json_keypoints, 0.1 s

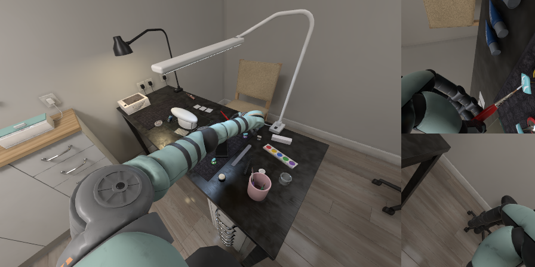R 446 -230 137, 0 0 -100, 100 0 0, 81, tips 13 -10 103, 18 89 104, 3 90 105. L 678 437 86, -26 73 -64, -91 -41 -10, 5, tips 13 -29 105, 21 -45 106, 6 -48 106. Base. Head 46 35. Camera 143 64 587, 46 59 -66, 71 -69 -12
{"right": {"points": [446.7, -230.4, 257.3, 396.2, -230.4, 137.5, 496.8, -230.4, 137.2], "thumb": [12.6, -10.3, 103.3], "index": [17.8, 89.0, 104.3], "middle": [3.4, 89.6, 105.3]}, "left": {"points": [709.3, 349.4, 162.5, 667.1, 431.4, 84.8, 689.5, 441.6, 87.3], "thumb": [13.1, -29.4, 104.7], "index": [20.5, -45.4, 105.8], "middle": [5.7, -47.9, 105.6]}, "base": [0.0, 0.0, 0.000], "head": [0.803, 0.614]}

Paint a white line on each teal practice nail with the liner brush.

{"right": {"points": [446.8, -230.1, 257.4, 396.2, -230.3, 137.5, 496.8, -230.3, 137.3]}, "left": {"points": [707.8, 351.8, 162.4, 667.9, 434.8, 84.8, 686.0, 443.1, 86.9], "thumb": [15.5, -39.4, 101.7], "index": [18.6, -38.7, 103.6], "middle": [5.4, -45.0, 104.4]}, "base": [0.0, 0.1, 0.000]}
